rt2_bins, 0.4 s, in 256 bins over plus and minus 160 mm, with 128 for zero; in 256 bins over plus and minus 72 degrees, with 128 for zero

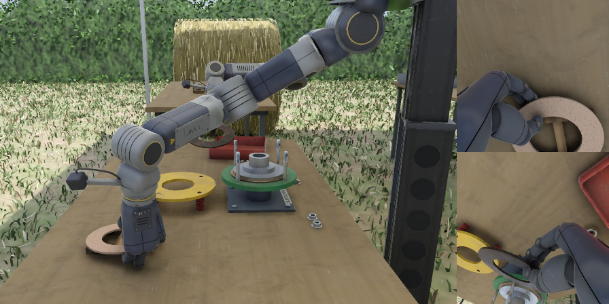R 500 -56 152, -32 93 -18, 6 -17 -98, 0, tips 15 40 124, 24 54 125, 8 53 125, -10 42 56, -22 42 51. L 484 510 27, 52 -55 -66, 45 -48 75, 5, tips 16 -39 122, 23 -60 124, 7 -60 124, -10 -42 57, -22 -42 52. Base. Camera 92 1125 424, 27 -92 -28, -96 -28 -1

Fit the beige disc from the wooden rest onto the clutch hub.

0 128 129 66 124 127 128 255 128 128 128 128 128 128 128 128 128 128 128 128 128 128 128 126 130 133 112 114 129 233 127 133 131 129 127 129 127 127 128 128 128 128 128 128 128 128 128 128
